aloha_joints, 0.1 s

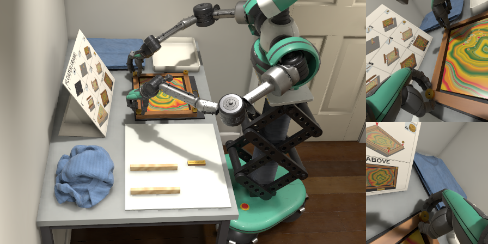R joints 76 36 -79 80 37 -90 99, 616 -246 49, 0 0 -100, 58 -82 0, 32, tips 15 23 124, 24 70 126, 6 69 126, -10 40 63, -22 40 57. L joints 71 28 -71 74 72 -52 -9, 615 48 49, 0 0 -100, -66 76 0, 31, tips 15 -23 124, 24 -70 125, 6 -69 125, -9 -40 63, -22 -40 55. Torso joints 236. Base. Camera 716 1655 1300, -14 -76 -63, -99 13 7
[1.241, 0.495, -1.233, 1.289, 1.252, -0.911, -0.162, 0.33, 0.015, -0.023, 0.124, 0.024, -0.070, 0.125, 0.006, -0.069, 0.125, -0.009, -0.040, 0.063, -0.022, -0.040, 0.055, 1.327, 0.632, -1.387, 1.392, 0.645, -1.570, 1.735, 0.33, 0.015, 0.023, 0.124, 0.024, 0.070, 0.126, 0.006, 0.069, 0.126, -0.010, 0.040, 0.063, -0.022, 0.040, 0.057, 0.236, 0.000, 0.000, 0.000]

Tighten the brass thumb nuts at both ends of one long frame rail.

[1.258, 0.510, -1.296, 1.396, 0.975, -0.934, 0.358, 0.33, 0.015, -0.024, 0.124, 0.024, -0.070, 0.126, 0.006, -0.069, 0.125, -0.009, -0.040, 0.065, -0.022, -0.040, 0.057, 1.319, 0.758, -1.400, 1.521, 0.654, -1.365, 1.485, 0.32, 0.016, 0.023, 0.124, 0.023, 0.070, 0.126, 0.006, 0.070, 0.125, -0.010, 0.040, 0.065, -0.022, 0.039, 0.058, 0.235, 0.000, 0.000, 0.000]
